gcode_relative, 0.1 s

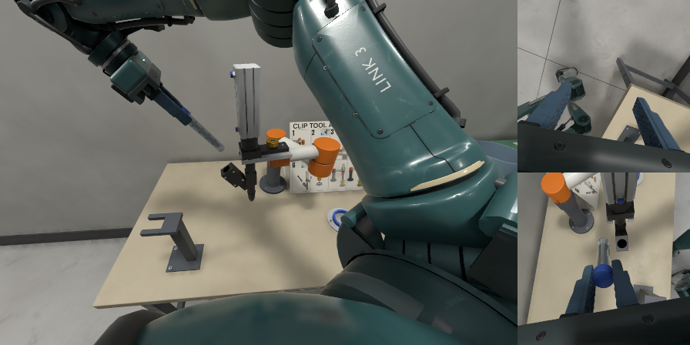R 488 -115 416, -10 -53 -84, -98 21 -2, 21. L 349 381 295, 0 -1 -100, 94 -33 1, 78. Base. Head -34 41. Camera 99 -47 566, 63 -42 -65, -56 -83 0

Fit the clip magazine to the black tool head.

T1 G91 G1 X-6.9 Y5.9 Z-5.6 A0.7 B2.1 C0.4 S0.0
